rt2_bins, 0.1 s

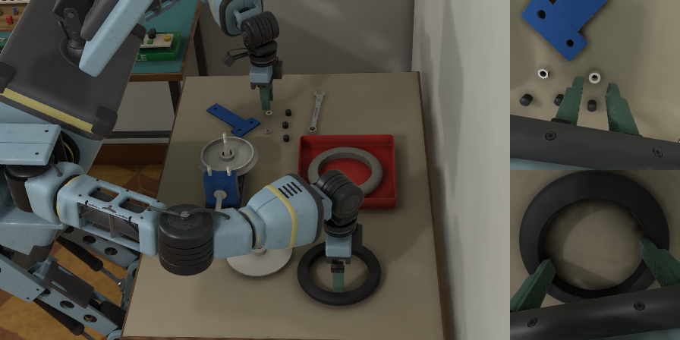R 635 -223 23, -1 1 -100, 2 100 1, 103. L 448 308 46, 1 0 -100, 12 99 0, 28. Base. Camera 679 -1379 1322, -12 74 -66, 99 9 -9

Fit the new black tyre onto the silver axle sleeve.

0 127 129 144 128 128 128 10 128 128 128 128 128 128 190 128 128 128
